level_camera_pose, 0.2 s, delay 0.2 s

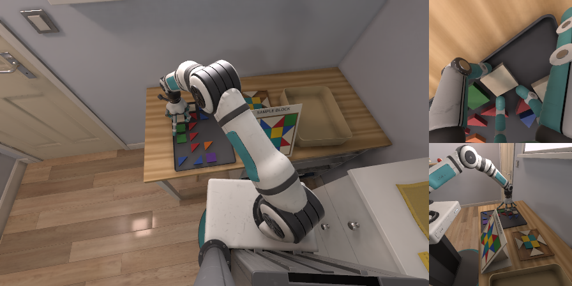R -191 794 571, 0 100 0, 99 0 15, 59, tips 0 -37 147, 113 -36 129, 22 30 146, -22 30 146, -112 -36 130. Base. Camera 818, 0 89 46, 100 0 0
R452699393500600500599500515059t500500500i500500500m500500500r500500500l500500500 B500500500

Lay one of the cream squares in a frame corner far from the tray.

R452699393500600500599500515050t500505500i498500502m498497500r503497500l501500501
